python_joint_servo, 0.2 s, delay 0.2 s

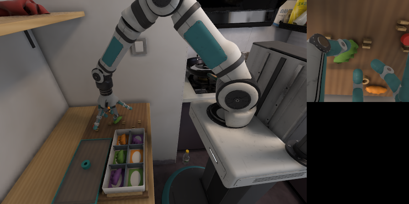R joints 27 36 102 2 40 21, 551 -246 87, 4 1 -100, 64 -77 2, 45, tips 0 -31 147, 113 -37 129, 18 24 146, -18 24 147, -109 -35 133. Torso joints 735. Base. Camera 366 363 598, -7 -81 -59, -99 11 -3
arm.servo_j([0.477, 0.633, 1.776, 0.038, 0.698, 0.365])
arm.gripper.move(0.045)
arm.move_thumb(0.000, -0.031, 0.147)
arm.move_index(0.113, -0.037, 0.129)
arm.move_middle(0.018, 0.024, 0.146)
arm.move_ring(-0.018, 0.024, 0.147)
arm.move_little(-0.109, -0.035, 0.133)
torso.move(0.735)
base.move(0.000, 0.000, 0.000)

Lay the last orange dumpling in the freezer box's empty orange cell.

arm.servo_j([0.572, 0.851, 1.418, 0.014, 0.853, 0.840])
arm.move_index(0.112, -0.037, 0.130)
arm.move_middle(0.018, 0.025, 0.147)
arm.move_ring(-0.018, 0.025, 0.147)
arm.move_little(-0.112, -0.036, 0.130)
